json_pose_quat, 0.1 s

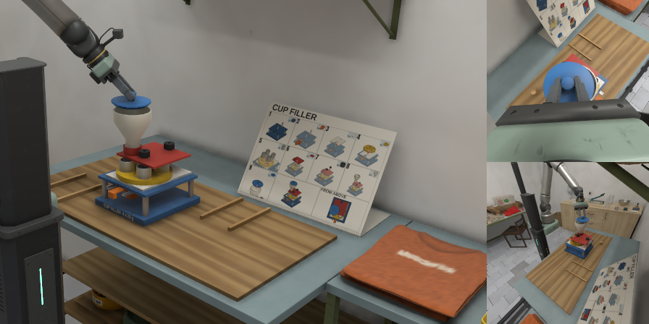R 41 -452 1124, -46 -48 -75, -72 70 -1, 25. Base. Camera -1266 688 1590, 58 -73 -35, -77 -64 5
{"arm": {"position": [0.041, -0.452, 1.124], "rotation": [0.325, 0.363, -0.862, 0.140], "gripper": 0.025}, "base": [0.000, 0.000, 0.000]}

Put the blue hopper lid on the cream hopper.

{"arm": {"position": [0.029, -0.445, 1.122], "rotation": [0.326, 0.362, -0.862, 0.138], "gripper": 0.000}}
